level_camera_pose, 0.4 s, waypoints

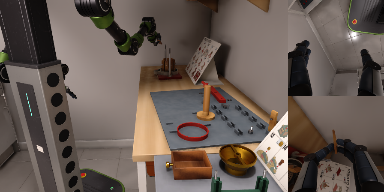R 106 204 1754, 42 35 84, 22 -93 28, 3, tips 0 -11 145, 12 9 146, -12 9 147. L -543 543 1337, 15 95 26, -49 30 -82, 126, tips 0 75 145, 12 -74 147, -12 -74 147. Base. Camera 1339, -1 36 93, 100 4 0
R526551688542535584522407528003t500500500i500500500m500500500 L364636584515595526451530418126t500500500i500500500m500500500 B500500500

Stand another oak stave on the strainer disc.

R503562693505550587475417549000t500509497i500492497m500491496
